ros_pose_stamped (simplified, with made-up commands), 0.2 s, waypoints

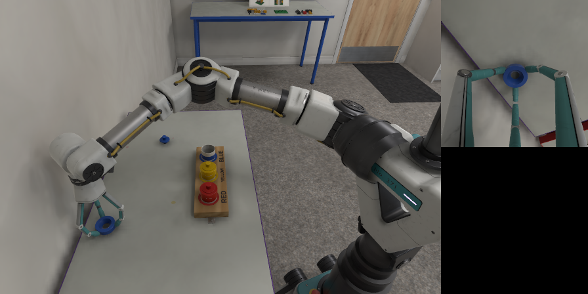R 736 -365 23, 0 0 -100, -19 98 0, 51, tips 0 -29 197, 27 17 199, -28 19 199. Base. Camera 583 218 745, -27 -71 -65, -93 36 0
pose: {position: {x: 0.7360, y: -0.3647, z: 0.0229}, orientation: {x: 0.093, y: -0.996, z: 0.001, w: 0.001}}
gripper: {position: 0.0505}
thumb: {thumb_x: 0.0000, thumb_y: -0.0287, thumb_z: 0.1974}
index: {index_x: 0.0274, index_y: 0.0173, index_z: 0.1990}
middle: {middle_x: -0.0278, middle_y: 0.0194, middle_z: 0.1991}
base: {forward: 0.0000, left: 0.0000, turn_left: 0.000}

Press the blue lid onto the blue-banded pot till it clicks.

pose: {position: {x: 0.6887, y: -0.3856, z: 0.0453}, orientation: {x: 0.087, y: -0.996, z: 0.001, w: 0.001}}
gripper: {position: 0.0367}
thumb: {thumb_x: 0.0000, thumb_y: 0.0141, thumb_z: 0.1805}
index: {index_x: -0.0260, index_y: -0.0154, index_z: 0.1703}
middle: {middle_x: 0.0280, middle_y: -0.0171, middle_z: 0.1692}
base: {forward: 0.0000, left: 0.0001, turn_left: 0.000}
